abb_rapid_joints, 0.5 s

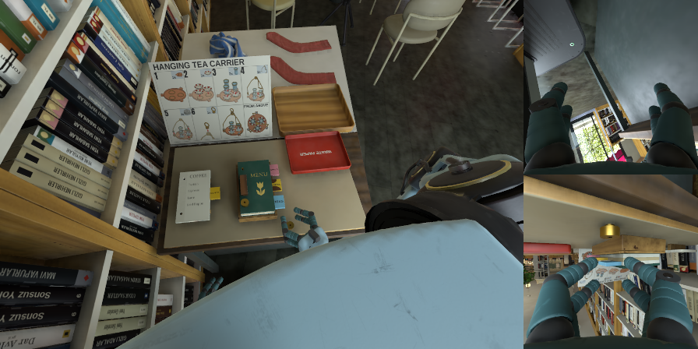R joints 24 51 -121 105 -66 -87 43, 268 -216 858, 93 9 -36, -9 100 1, 34, tips 19 -25 131, 19 26 131, -19 25 131, -19 -25 131. L joints -21 -1 4 52 -103 49 -86, 183 86 649, 24 -71 -66, 88 -12 46, 112, tips 19 66 131, 19 -66 131, -19 -66 131, -19 66 131. Torso joints 847. Base. Head -27 60. Camera 110 -31 1530, 44 -23 -87, -46 -89 0
T_ROB_R: MoveAbsJ [24.2,51.5,-120.9,104.9,-66.4,-86.5,42.6], vmax, fine, tool0;
T_ROB_R: g_MoveTo 34.3;
T_ROB_R: Set_thumb [18.9,-24.9,130.8];
T_ROB_R: Set_index [18.6,25.6,131.1];
T_ROB_R: Set_middle [-18.6,24.5,131.1];
T_ROB_R: Set_ring [-18.6,-24.7,131.0];
T_ROB_L: MoveAbsJ [-21.1,-1.2,3.8,52.1,-103.0,48.6,-85.8], vmax, fine, tool0;
T_ROB_L: g_MoveTo 111.7;
T_ROB_L: Set_thumb [18.6,66.1,131.0];
T_ROB_L: Set_index [18.6,-66.1,131.0];
T_ROB_L: Set_middle [-18.6,-66.1,131.0];
T_ROB_L: Set_ring [-18.6,66.1,131.0];
Set_torso [846.7];
Set_base [0.0,0.0,0.0];
Set_head [-27.2,60.2];

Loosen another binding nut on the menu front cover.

T_ROB_R: MoveAbsJ [36.6,53.6,-97.7,132.0,0.7,-89.1,28.3], vmax, fine, tool0;
T_ROB_R: g_MoveTo 34.5;
T_ROB_R: Set_thumb [18.9,-25.0,130.4];
T_ROB_R: Set_index [18.6,25.6,131.0];
T_ROB_R: Set_middle [-18.6,24.9,131.2];
T_ROB_R: Set_ring [-18.6,-25.1,131.1];
T_ROB_L: MoveAbsJ [-21.0,-1.2,3.8,52.0,-103.0,48.5,-85.9], vmax, fine, tool0;
Set_head [-27.2,60.1];
